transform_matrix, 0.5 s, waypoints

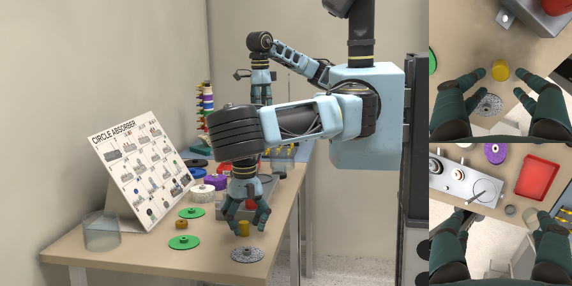R 363 -299 262, 1 0 -100, 34 -94 0, 112, tips 19 -66 131, 19 66 131, -19 66 131, -19 -66 131. L 324 141 34, 0 0 -100, -83 -55 0, 46, tips 19 31 131, 19 -31 131, -19 -31 131, -19 31 131. Base. Camera 77 1169 506, 29 -93 -23, -96 -28 -5
right matrix: 0.941 0.338 0.005 0.363 0.338 -0.941 0.002 -0.299 0.006 0.000 -1.000 0.262; gripper: 0.112; thumb: 0.019 -0.066 0.131; index: 0.019 0.066 0.131; middle: -0.019 0.066 0.131; ring: -0.019 -0.066 0.131
left matrix: 0.551 -0.835 -0.003 0.324 -0.835 -0.551 0.001 0.141 -0.002 0.002 -1.000 0.034; gripper: 0.046; thumb: 0.019 0.031 0.131; index: 0.019 -0.031 0.131; middle: -0.019 -0.031 0.131; ring: -0.019 0.031 0.131
base: 0.000 0.000 0.000

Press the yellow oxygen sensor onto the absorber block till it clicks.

right matrix: 0.941 0.338 0.006 0.363 0.338 -0.941 0.003 -0.299 0.007 -0.001 -1.000 0.262
left matrix: 0.551 -0.835 -0.002 0.324 -0.835 -0.551 0.000 0.140 -0.001 0.001 -1.000 0.033; gripper: 0.021; thumb: 0.019 0.019 0.131; index: 0.019 -0.019 0.131; middle: -0.019 -0.019 0.131; ring: -0.019 0.019 0.131
